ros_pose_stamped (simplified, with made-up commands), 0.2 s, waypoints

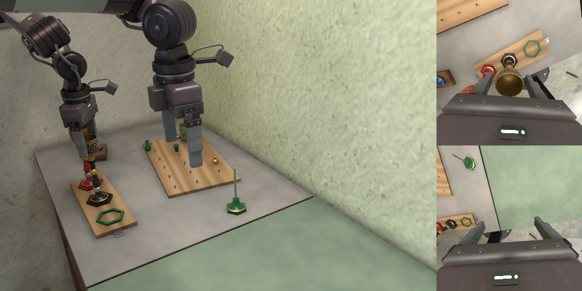R 527 -264 1111, 0 0 -100, 0 -100 0, 110. L 406 119 993, 2 -1 -100, -48 -88 0, 71. Base. Camera 320 -886 1406, 37 83 -42, 90 -43 -6
right_pose: {position: {x: 0.5271, y: -0.2640, z: 1.1107}, orientation: {x: 1.000, y: 0.000, z: -0.002, w: 0.000}}
right_gripper: {position: 0.1100}
left_pose: {position: {x: 0.4063, y: 0.1186, z: 0.9935}, orientation: {x: 0.969, y: -0.246, z: 0.011, w: 0.004}}
left_gripper: {position: 0.0714}
base: {forward: 0.0000, left: 0.0000, turn_left: 0.000}

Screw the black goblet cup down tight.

right_pose: {position: {x: 0.5265, y: -0.2639, z: 1.1112}, orientation: {x: 1.000, y: 0.000, z: -0.001, w: 0.000}}
left_pose: {position: {x: 0.4053, y: 0.1196, z: 0.9940}, orientation: {x: 1.000, y: -0.031, z: 0.001, w: 0.000}}
base: {forward: 0.0000, left: -0.0001, turn_left: 0.000}
